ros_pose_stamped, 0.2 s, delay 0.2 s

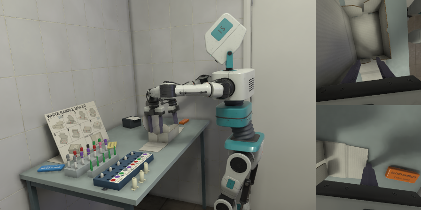R 524 -116 16, -14 -3 -99, 12 -99 1, 0. L 486 252 82, 2 -7 -100, -99 -10 -1, 61. Base. Camera -352 1555 559, 52 -83 -19, -85 -52 -6
right_pose: {position: {x: 0.5237, y: -0.1163, z: 0.0158}, orientation: {x: 0.996, y: 0.060, z: -0.068, w: 0.009}}
right_gripper: {position: 0.0000}
left_pose: {position: {x: 0.4858, y: 0.2522, z: 0.0822}, orientation: {x: 0.743, y: -0.669, z: 0.030, w: 0.020}}
left_gripper: {position: 0.0615}
base: {forward: 0.0000, left: 0.0000, turn_left: 0.000}

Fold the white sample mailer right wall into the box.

right_pose: {position: {x: 0.5221, y: -0.0977, z: 0.0483}, orientation: {x: 0.996, y: 0.062, z: -0.070, w: 0.003}}
left_pose: {position: {x: 0.4801, y: 0.2536, z: 0.0683}, orientation: {x: 0.743, y: -0.668, z: 0.017, w: 0.033}}
left_gripper: {position: 0.0616}
base: {forward: 0.0000, left: 0.0001, turn_left: 0.000}
